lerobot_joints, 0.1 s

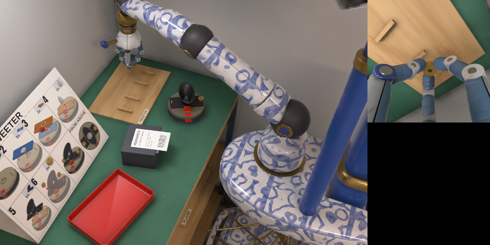R joints 3 58 -32 48 29 77 41, 668 -170 925, 5 0 -100, 36 -93 2, 14, tips 0 -13 146, 14 8 147, -14 7 146. Torso joints 494. Base. Camera 27 888 1946, 25 -63 -74, -92 -39 1
{"j1.pos": 3.4, "j2.pos": 58.3, "j3.pos": -32.3, "j4.pos": 48.2, "j5.pos": 29.0, "j6.pos": 76.8, "j7.pos": 41.0, "grip.pos": 10, "thumb_x.pos": 0.0, "thumb_y.pos": -12.9, "thumb_z.pos": 146.2, "index_x.pos": 13.8, "index_y.pos": 8.2, "index_z.pos": 146.7, "middle_x.pos": -13.5, "middle_y.pos": 7.4, "middle_z.pos": 146.3, "t1.pos": 494.1, "forward.pos": 0.0, "left.pos": 0.0, "turn_left.pos": 0.0}

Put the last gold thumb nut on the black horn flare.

{"j1.pos": 2.1, "j2.pos": 53.1, "j3.pos": -29.8, "j4.pos": 55.2, "j5.pos": 25.0, "j6.pos": 75.7, "j7.pos": 24.0, "grip.pos": 0, "thumb_x.pos": 0.0, "thumb_y.pos": -3.5, "thumb_z.pos": 141.6, "index_x.pos": -0.3, "index_y.pos": -0.5, "index_z.pos": 138.7, "middle_x.pos": -0.1, "middle_y.pos": 0.0, "middle_z.pos": 138.9, "t1.pos": 494.0, "forward.pos": 0.0, "left.pos": 0.0, "turn_left.pos": 0.0}
